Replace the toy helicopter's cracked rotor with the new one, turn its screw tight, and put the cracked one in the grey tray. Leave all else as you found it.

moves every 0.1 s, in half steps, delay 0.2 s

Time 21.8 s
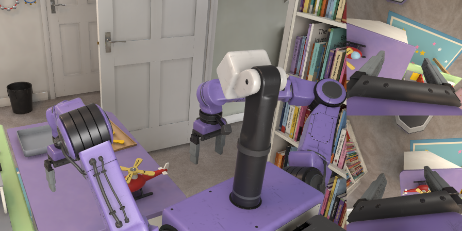C526 R531660513500600500420500440094e615605513 L428671488500600500420500440094e459587416

hold
R498500499
R496504495497498498500e490490497
R492510491492494493500e477476491
R486516488485492489500e461458484
R479522488483490486500e443444474
R473526494480492486500e430432462
R469526505481494489500e417426447
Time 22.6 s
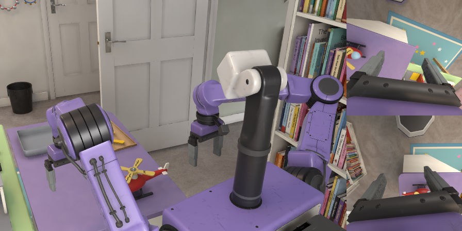C526 R529663512505600493422500437094e609599511 L428671489500600500420500440094e459587416

R466520522485500494500e411424434
R463512541494504499500e406426423
R462500561504508505500e407434416
R463488576513508510500e412446412
R466476582520508514500e423458414
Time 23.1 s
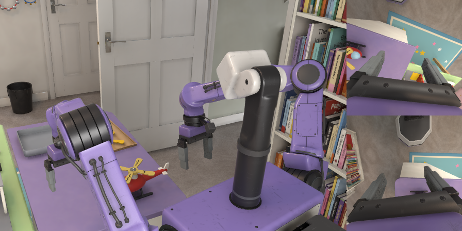C526 R522667517510598484423498437094e591584498 L427671489500600500420500440094e459587416

R472470581523506516500e437470422
R479468569522504513500e449478436
R485474549517504510500e466486455
R493482528e481492473
Re492498486
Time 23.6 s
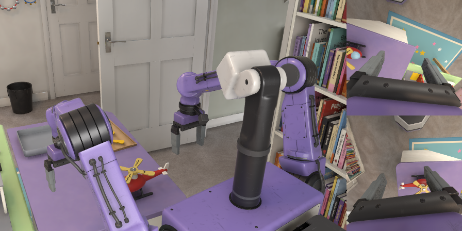C526 R516661532501600497420499440094e577578484 L427671488500600500420500440094e459587416

hold
R499500502502500501500
hold
hold
B500500499
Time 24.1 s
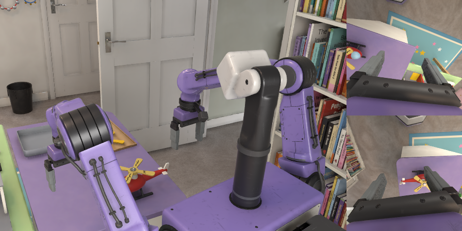C526 R516660534499600500420499440094e576578482 L428671488500600500420500440094e459587416

B500500495
B501500488
B501500480
B502500472
R504500500 B502500465
L503500502 B503500458
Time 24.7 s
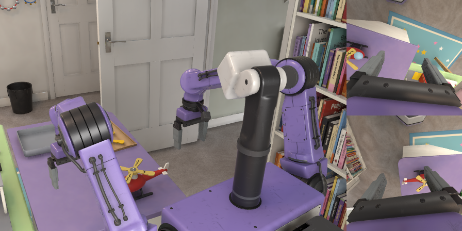C526 R521660535499600500417500444094e580578481 L431671494500600500417500444094e459587421

B503500452
R502500501 B503500446
B503500440
L502498501 B504500435
R503500499 B504500430
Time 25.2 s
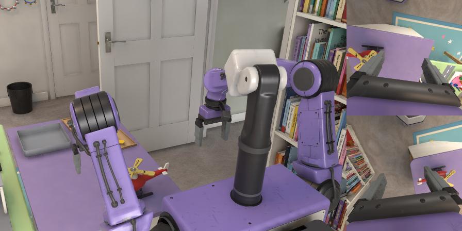C526 R543660539499600500409500459094e592578475 L447671514500600500409500459094e462587439

B504500426
B505500422
B505500420
B505500417
B505500416
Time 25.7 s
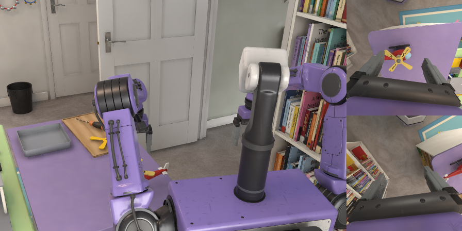C526 R577660538499600500401499485094e608578462 L478671540500600500401500485094e473587464

B505500415
B505500415
L501500498 B505500415
B505500416
B505500419
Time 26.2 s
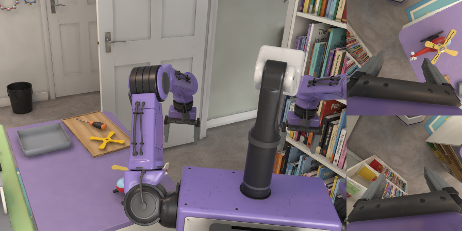C526 R615660525499600500401499516094e620578444 L521671558500600500401500516094e492587487

B505500422
B505500425
B505500429
B504500433
B504500439
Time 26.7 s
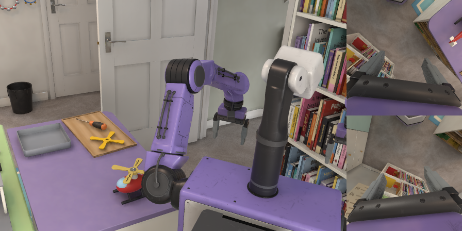C526 R644660503500600501410499544094e626578424 L564671562500600500410500544094e516587502

B504500445
L497498501 B503500451
R499500502 B502500457
B502500465
L497500501 B502500472
